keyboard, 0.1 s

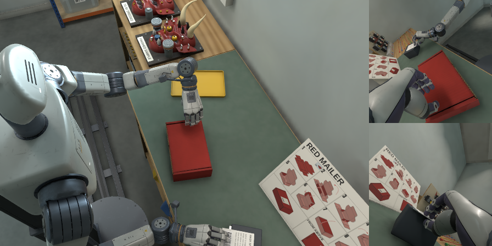R 139 1105 219, 87 47 -16, 46 -88 -9, 6, tips 15 37 125, 24 57 126, 6 58 125, -10 40 66, -21 39 60. L 13 1040 681, -5 100 -3, -22 2 98, 27, tips 15 -26 124, 21 -68 125, 4 -68 125, -12 -69 122, -27 -71 109. Camera 1181, 0 84 54, 100 0 0

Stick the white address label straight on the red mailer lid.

R> x4 thumb 0 2 0
